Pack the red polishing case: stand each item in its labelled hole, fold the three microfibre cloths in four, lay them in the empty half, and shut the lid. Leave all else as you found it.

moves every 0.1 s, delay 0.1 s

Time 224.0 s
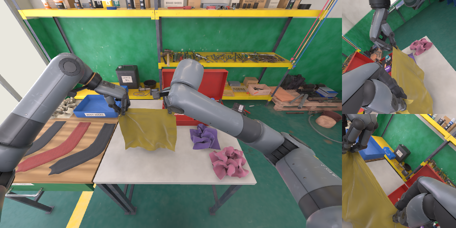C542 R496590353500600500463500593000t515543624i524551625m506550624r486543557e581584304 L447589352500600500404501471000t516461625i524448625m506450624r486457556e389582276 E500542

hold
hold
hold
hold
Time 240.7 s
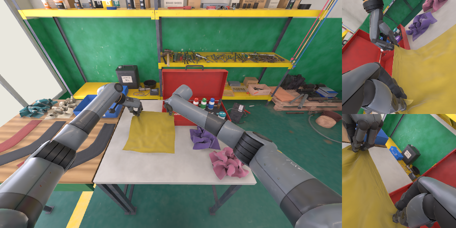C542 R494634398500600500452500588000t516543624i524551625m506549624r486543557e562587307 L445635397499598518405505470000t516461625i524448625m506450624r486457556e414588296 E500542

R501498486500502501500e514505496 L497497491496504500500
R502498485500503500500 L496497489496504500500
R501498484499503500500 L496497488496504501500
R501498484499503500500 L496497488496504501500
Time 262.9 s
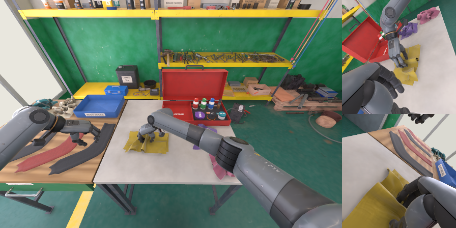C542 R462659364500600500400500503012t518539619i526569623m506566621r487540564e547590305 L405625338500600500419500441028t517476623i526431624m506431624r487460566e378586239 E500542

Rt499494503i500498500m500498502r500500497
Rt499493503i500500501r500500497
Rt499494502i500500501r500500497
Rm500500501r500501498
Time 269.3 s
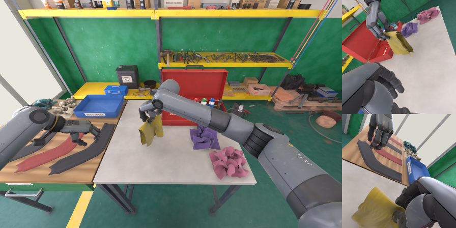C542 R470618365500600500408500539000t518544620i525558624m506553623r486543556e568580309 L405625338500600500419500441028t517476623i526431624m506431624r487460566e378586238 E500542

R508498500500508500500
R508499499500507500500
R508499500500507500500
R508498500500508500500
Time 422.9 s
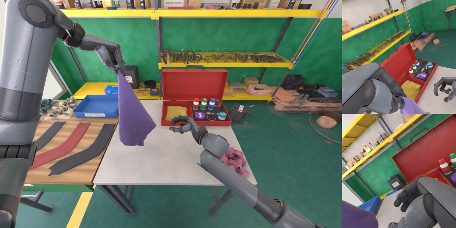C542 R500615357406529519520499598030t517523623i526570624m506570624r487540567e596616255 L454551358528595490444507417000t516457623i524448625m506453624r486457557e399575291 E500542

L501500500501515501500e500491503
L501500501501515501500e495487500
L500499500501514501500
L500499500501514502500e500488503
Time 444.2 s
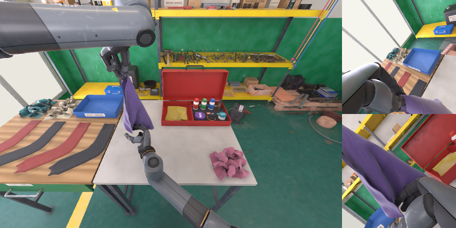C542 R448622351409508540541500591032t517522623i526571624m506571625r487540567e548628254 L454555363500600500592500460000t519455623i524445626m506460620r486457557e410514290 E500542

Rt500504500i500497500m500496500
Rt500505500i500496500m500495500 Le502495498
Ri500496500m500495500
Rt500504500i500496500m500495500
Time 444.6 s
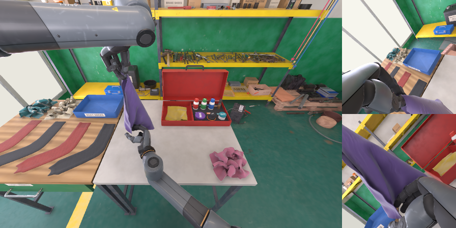C542 R448622351409508540541500591024t517526623i525567624m506567625r487540567e549628254 L454555363500600500592500460000t519455623i524445626m506460620r486457557e410513289 E500542

Rt500503500i500496500m500495500
Rt500503500i500496500m500495500
Rt500503500i500496500m500495500
Rt500504500i500496500m500495500
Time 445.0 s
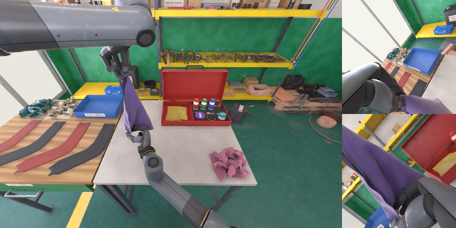C542 R448622351409508540541500591014t517530623i525562624m506560625r487540567e549628254 L454555363500600500592500460000t519455623i524445626m506460620r486457557e410513289 E500542

Rt500504500i500496500m500495500
Rt500504500i500496500m500495500
Rt500504500i500496500m500495500
Rt500504500i500495500m500495500
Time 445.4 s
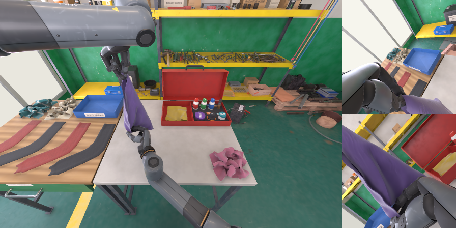C542 R448622351409508540541500591005t517535623i524558625m506554625r487540567e549628254 L454555363500600500592500460000t519455623i524445626m506460620r486457557e410513289 E500542

Rt500504500i500495500m500495500
Rt500504500i500495500m500494500
Rt500504500i500495500
Rt500505500i499494499
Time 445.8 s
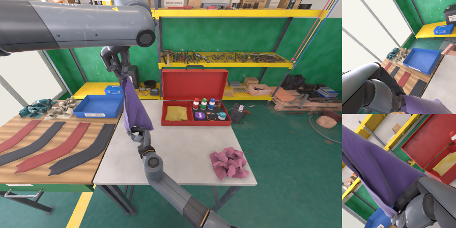C542 R448622351409508540541500591000t517538624i524553625m506548625r487540567e549628254 L454555363500600500592500460000t519455623i524445626m506460620r486457557e410513289 E500542

Rt500506500
hold
Rt501513496i499492497m500494497r500500499
Rt503526489i499484494m500488493r500500497
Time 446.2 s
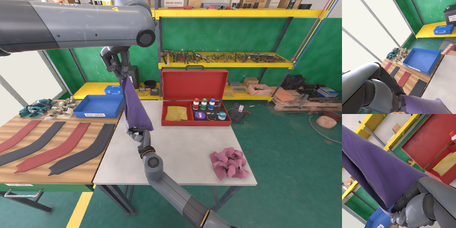C542 R448622351409508540541500591000t517540625i524553626m506546624r487540566e549628254 L454555363500600500592500460000t519455623i524445626m506460620r486457557e410513289 E500542

Rt505537480i498478490m500484489
Rt505536480i498477489r500500497
Rr500500497
Rt505534481r500500497 Le502495497
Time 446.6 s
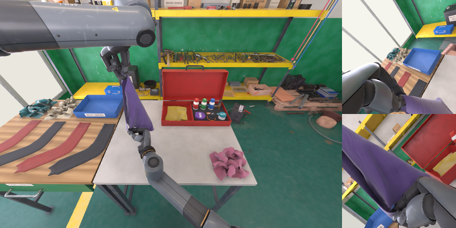C542 R448622351409508540541500591000t517543623i524551625m506541622r487540563e549628254 L454555363500600500592500460000t519455623i524445626m506460620r486457557e410513289 E500542

R499501500r500500497 L500500500
Rr500500497 L500500500500500499500e502493497
Re496499496 Le503492497
Rr500501498
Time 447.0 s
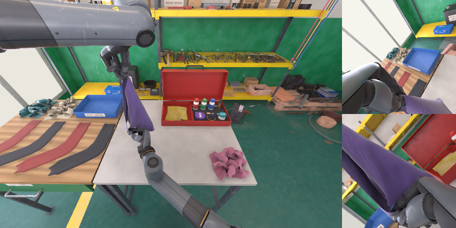C542 R448622351409508540541500591000t517543623i524552625m506541622r487540559e548628253 L454555363501600500592499460000t519455623i524445626m506460620r486457557e411510288 E500542

Rr500501498 L501500499e503496498
R499500499
R499500499r500501499e496500496 L500501500
R499500500e495500496
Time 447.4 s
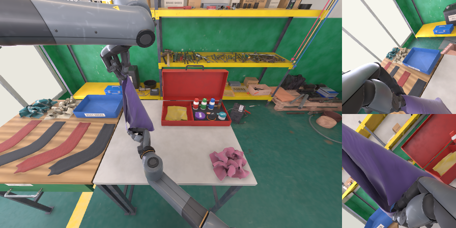C542 R448622351409508541541500591000t517543623i524552625m506541622r487541557e547628252 L454555363501600500592499460000t519455623i524445626m506460620r486457557e412509287 E500542

R499500500r500502499e497500498
Re498500498
hold
hold
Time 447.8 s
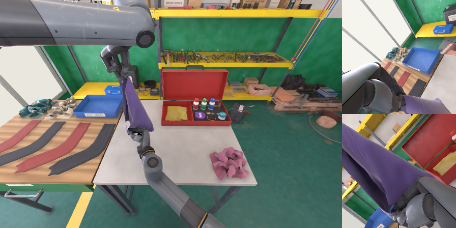C542 R448622351409508540541500591000t517543623i524552625m506541622r486543556e546628251 L454555363501600500592499460000t519455623i524445626m506460620r486457557e412509287 E500542

hold
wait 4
R501499500500500499500 L500500499500499500500
R502499500e505500503 L499500499
R504498499500499498500e510500505 L498500499499500499500
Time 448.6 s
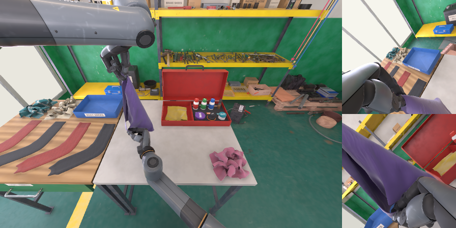C542 R448622351409509540541500591000t517543623i524552625m506541622r486543556e547628252 L454555363501600500592499461000t519455623i524445626m506460620r486457557e412509287 E500542

R506497499500498496500e510501503 L497500499499500498500
R508496500500498495500 L495501499499499498500
R510495500500498494500 L493502498499499498500
R512494500500497493500 L493502498499499497500
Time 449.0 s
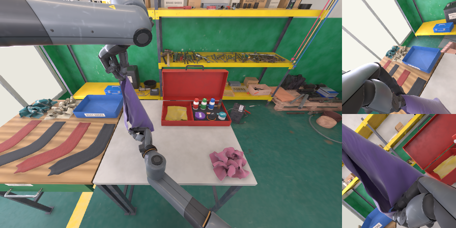C542 R451621351409514538538497592000t517543623i524552625m506542622r486543556e551628253 L452556362503600499592496461000t519455623i524445626m506460620r486457557e410509286 E500542

R512493499500497492500 L493502497499498497500
R513494499500497492500 L493502497499498497500
R512494499500497492500e521496512 L494502498499499497500
R512495500499497492500e519495511 L493501498499499497500
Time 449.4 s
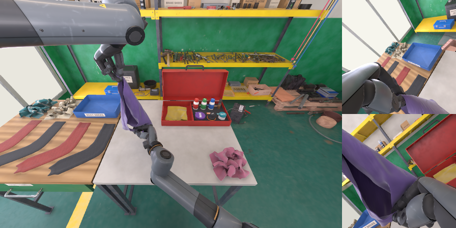C542 R457619351409525534533493594000t517544623i524552625m506542622r486543556e561627258 L449557361508600498593492463000t519455623i524445626m506460620r486457557e406510284 E500542

R511496499499497492500e519494511 L492500498499498497500
R512496499500497492500e521493513 L493500498499498497500
R512495499500497492500e522491515 L494501498499499497500
R512494499499496492500e521490516 L494501498499499497500
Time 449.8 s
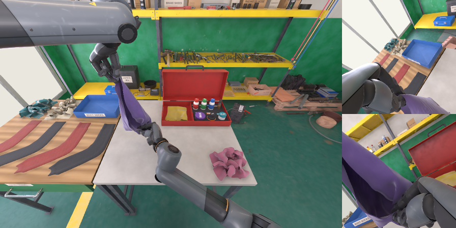C542 R462618350412538529527489596000t517544623i524552625m506542622r486543556e570624264 L446557360513599497593486466000t519455623i524445626m506460620r486457557e404511283 E500542

R512494500499496492500e521489515 L494501497499499496500
R511494500500497492500e520488516 L493501497499499496500
R510494499500497492500 L493502497499498497500
R511494499499497492500 L494503498499498497500
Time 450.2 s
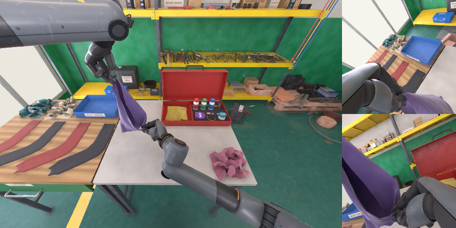C542 R467616350415547524521487597000t517544623i524552625m506542622r486543556e578619271 L444557359518598496593481467000t519455623i524445626m506460620r486457557e401512280 E500542

R512493500499497492500 L494503498499499497500
R511492500500496492500 L494503497498499497500
R510492499500496492500 L494503497499499497500
R510493499500497492500 L494503498499498497500
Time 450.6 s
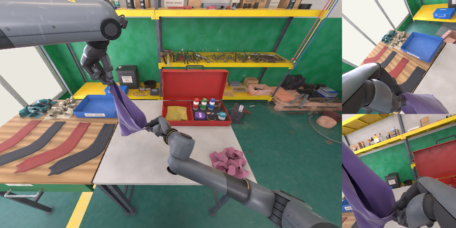C542 R473613349421558519513485598000t517545623i524552626m506542622r486543556e585612277 L441559358523597495592476470000t519455623i524445626m506460620r486457557e398513278 E500542

R510493500500497492500 L494503497499498497500
R510492500499497492500 L495503497499499497500
R510492499499497492500e513480513 L495504497499499497500
R510492500500496492500 L495505497499499496500
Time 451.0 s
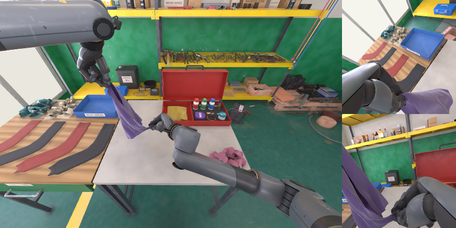C542 R477610349427566516508484598000t517545623i524553626m506542622r486543556e591605282 L439561357527596494592472472000t519455623i524445626m506460620r486457557e396514277 E500542

R509491500500496492500 L495505497499498496500
R509491500499497492500 L495505497499498497500
R509491500499497492500 L495505497499499497500
R508490499499497492500 L496505497499499497500
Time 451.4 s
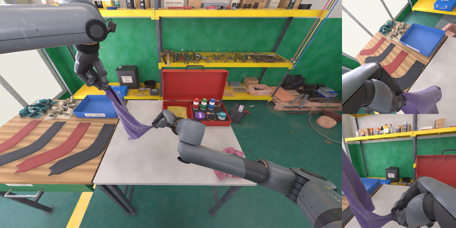C542 R481607349435575512500484599000t517545623i524553626m506542622r486543556e595597287 L437563355533594493591467475000t519455623i524445626m506460620r486457557e394516274 E500542

R508490499500497492500t505532482 L497505497499499497500
R508490500500496492500 L496506497499499497500
R508490500499496492500 L496506497498498497500
R508491500499497492500 L497506497498498497500
